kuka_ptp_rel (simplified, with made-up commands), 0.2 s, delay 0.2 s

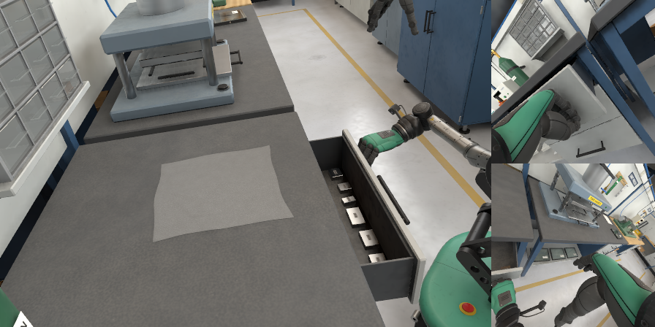R joints 103 19 -79 113 -116 101 -92, 427 48 380, 0 0 -100, 100 0 0, 96, tips 15 -12 123, 21 106 124, 4 106 125, -13 107 122, -28 104 102. L joints 4 10 -38 97 -58 -93 92, 430 198 26, 27 39 -88, -50 -73 -47, 0, tips 15 -41 124, 21 -51 125, 4 -46 123, -13 -51 122, -28 -53 109. Torso joints 255. Camera 14 1053 706, 60 -57 -56, -75 -65 -14

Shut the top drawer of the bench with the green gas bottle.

R: PTP_REL {A1 -0.09, A2 0.01, A3 -0.09, A4 -0.01, A5 -0.08, A6 -0.08, A7 0.01}
L: PTP_REL {A1 3.37, A2 1.37, A3 2.78, A4 -4.01, A5 3.11, A6 3.89, A7 -0.79}
L: GRIP(0.1)
